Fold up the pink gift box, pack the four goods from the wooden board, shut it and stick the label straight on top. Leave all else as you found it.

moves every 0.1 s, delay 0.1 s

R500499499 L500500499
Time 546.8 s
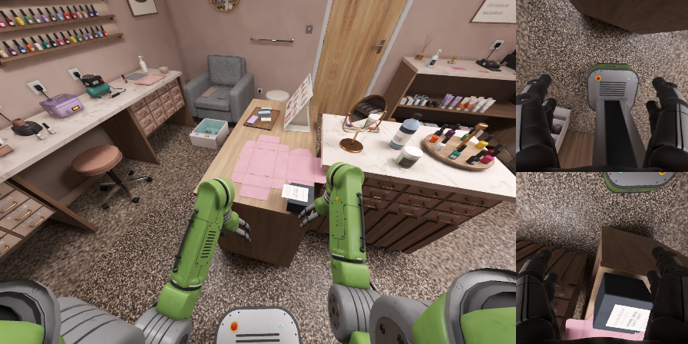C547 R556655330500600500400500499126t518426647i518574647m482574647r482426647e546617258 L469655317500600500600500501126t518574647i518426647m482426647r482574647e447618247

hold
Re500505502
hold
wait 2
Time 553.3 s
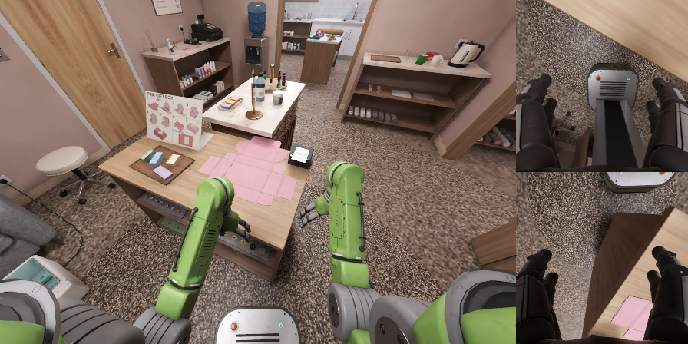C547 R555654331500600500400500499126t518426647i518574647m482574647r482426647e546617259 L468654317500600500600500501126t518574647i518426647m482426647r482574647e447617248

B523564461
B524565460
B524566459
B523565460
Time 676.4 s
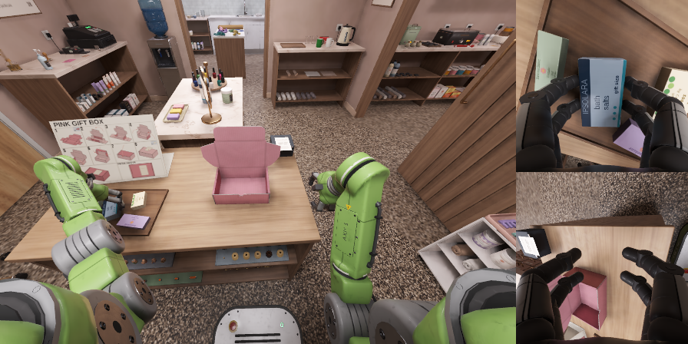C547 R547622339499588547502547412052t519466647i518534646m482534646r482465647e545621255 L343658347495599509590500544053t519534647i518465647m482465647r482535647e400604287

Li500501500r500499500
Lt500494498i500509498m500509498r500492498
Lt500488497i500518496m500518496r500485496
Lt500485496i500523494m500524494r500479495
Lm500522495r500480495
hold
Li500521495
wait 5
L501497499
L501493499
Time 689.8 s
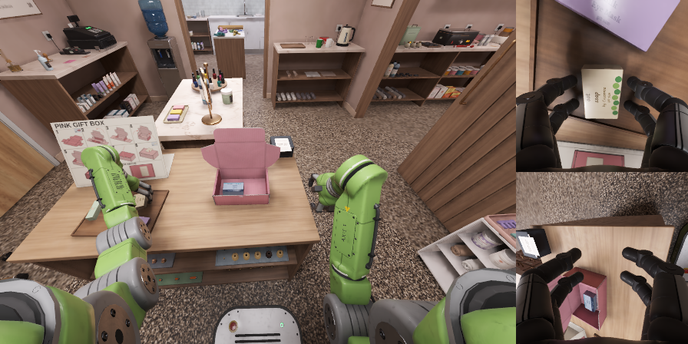C547 R547623339499588547502547412052t519466647i518534646m482534646r482465647e545623255 L366661358500600500405500469062t519539647i518461646m482461647r482539646e408616296

Lt500495500i500505500m500505500r500495500
Lt500495500i500505500m500505500r500495500
Lt500495500i500505500m500505500r500495500
Lt500495500i500505500m500505500r500495500
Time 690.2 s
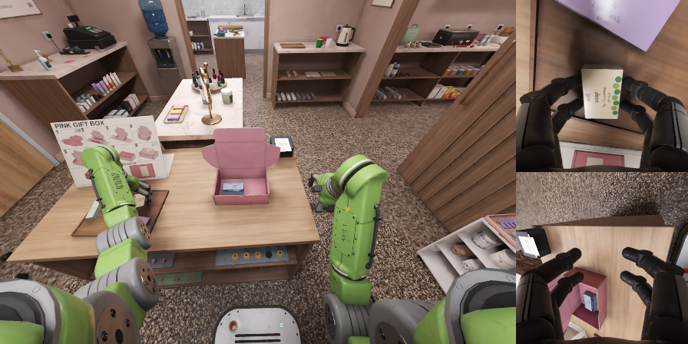C547 R547623339499588547502547412052t519466647i518534646m482534646r482465647e545623255 L366661358500600500405500469051t519533647i518466646m482466647r482534646e408616296

Lt500495500i500505500m500505500r500495500
Lt499500500i500499500m500501500r500495500
Lt500495499i500507499m500507499r500493499
Lt500489497i500515496m500515496r500486496
Lt500485496i500522494m500522494r500480494
hold
Lt500486496
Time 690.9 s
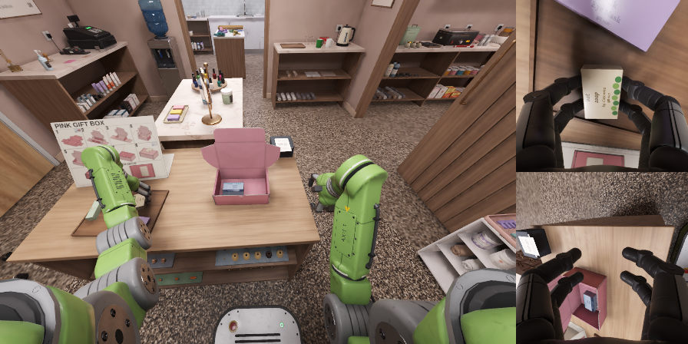C547 R547623339499588547502547412052t519466647i518534646m482534646r482465647e545623255 L366661358500600500405500469043t518529646i518470646m482470646r482529646e408616296

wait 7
L501496499
L501490499
L501482499
L502472499
L508467500500503500500
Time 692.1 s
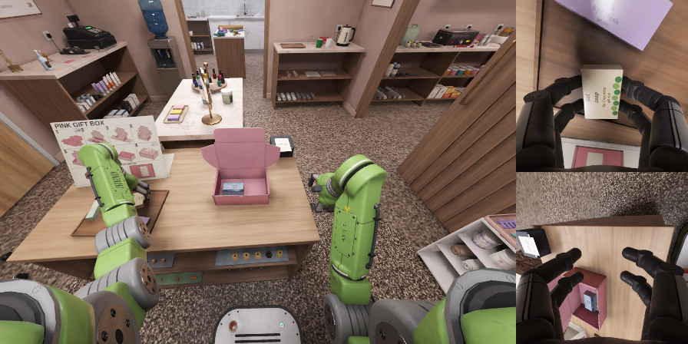C547 R547623339499588547502547412052t519466647i518534646m482534646r482465647e545623255 L366657358500600500405500469043t518529646i518470646m482470646r482529646e408614297

L519467502500508500500
L532471504499513500500
L546477506499519500500
L555481507499523500500
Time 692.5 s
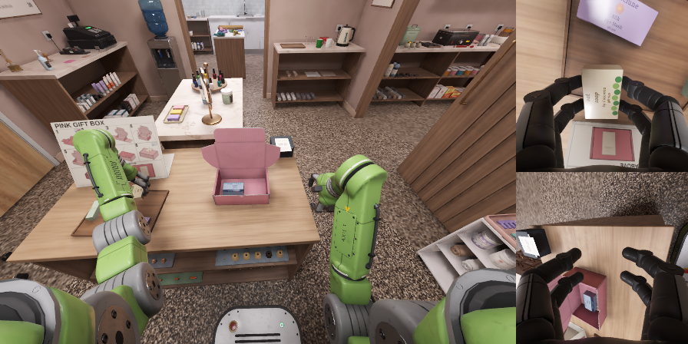C547 R547623339499588547502547412052t519466647i518534646m482534646r482465647e545623255 L373644359500600501402500480043t518529646i518470646m482471646r482529646e412608298

L560484507499525499500
L562485508499527499500
L563485508500527499500
L563485508500527499500
